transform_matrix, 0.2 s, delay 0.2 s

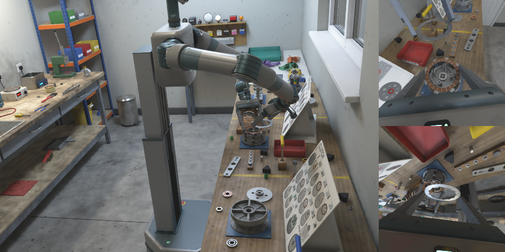R 496 -107 183, -51 48 -71, -68 -73 0, 111. L 448 0 99, 27 -65 -71, -93 -38 0, 110. Base. Camera 543 -1889 953, -22 89 -40, 98 20 -10
right matrix: 0.520 -0.683 -0.513 0.496 -0.483 -0.731 0.482 -0.107 -0.704 -0.003 -0.710 0.183; gripper: 0.111
left matrix: 0.267 -0.926 0.266 0.448 -0.656 -0.377 -0.654 0.000 0.706 0.000 -0.708 0.099; gripper: 0.110
base: 0.000 0.000 0.000

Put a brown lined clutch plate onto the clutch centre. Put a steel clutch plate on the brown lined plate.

right gripper: 0.099
left matrix: 0.267 -0.926 0.267 0.448 -0.656 -0.377 -0.654 0.001 0.706 -0.001 -0.708 0.087; gripper: 0.099
